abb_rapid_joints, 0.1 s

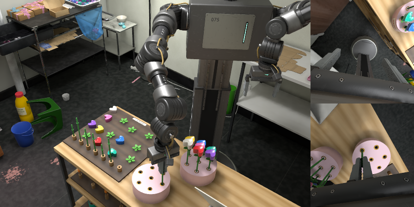R joints 90 13 -118 46 -69 19 -83, 665 -258 156, -1 0 -100, 50 -87 0, 6. L joints 128 14 -120 136 -51 12 -153, 365 131 320, 0 0 -100, 0 -100 0, 110. Torso joints 890. Camera 1430 -232 1043, -80 -6 -60, -7 100 0
T_ROB_R: MoveAbsJ [89.7,13.2,-118.4,46.3,-68.7,19.1,-83.4], vmax, fine, tool0;
T_ROB_R: g_MoveTo 5.6;
T_ROB_L: MoveAbsJ [127.6,14.3,-120.2,136.4,-51.0,12.3,-153.4], vmax, fine, tool0;
T_ROB_L: g_MoveTo 110.0;
Set_torso [889.8];

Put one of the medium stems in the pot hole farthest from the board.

T_ROB_R: MoveAbsJ [88.1,12.8,-118.8,45.0,-67.4,18.8,-83.6], vmax, fine, tool0;
T_ROB_R: g_MoveTo 6.4;
T_ROB_L: MoveAbsJ [127.6,14.3,-120.2,136.4,-51.0,12.3,-153.3], vmax, fine, tool0;
